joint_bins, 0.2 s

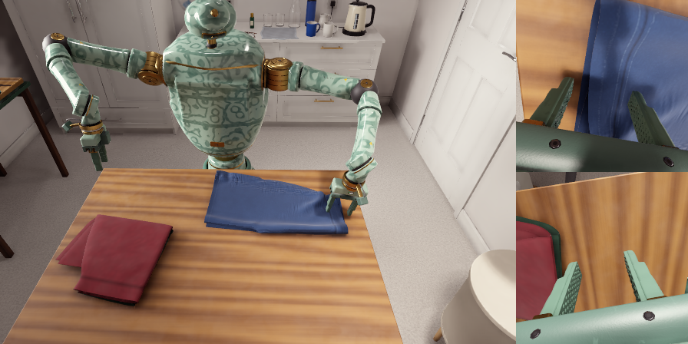R joints -21 115 23 126 -107 75 -74, 426 -347 154, 14 0 -99, -97 -20 -14, 51. L joints 99 78 -109 90 122 -79 32, 451 481 33, 0 -16 -99, 3 -99 16, 65. Torso joints 257. Base. Camera 1266 279 866, -76 -7 -64, -10 100 0

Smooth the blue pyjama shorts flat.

128 128 128 128 128 128 128 117 126 127 128 127 127 130 127 150 128 128 128 128
